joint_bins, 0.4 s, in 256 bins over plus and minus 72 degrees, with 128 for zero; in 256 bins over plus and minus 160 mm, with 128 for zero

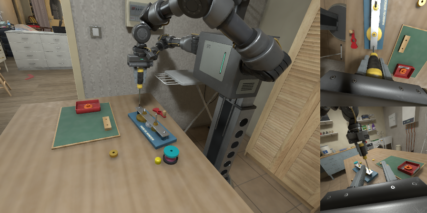R joints 81 78 -108 126 13 16 -108, 478 -233 216, 45 89 -5, 89 -45 0, 45. L joints 124 -6 -116 85 -62 36 -83, 512 -21 206, 0 0 -100, 100 7 0, 29. Torso joints 706. Base. Camera 672 700 462, -32 -82 -47, -95 32 8

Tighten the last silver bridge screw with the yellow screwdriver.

128 128 128 128 128 128 128 105 122 130 138 126 116 122 203 1 129 128 128 128
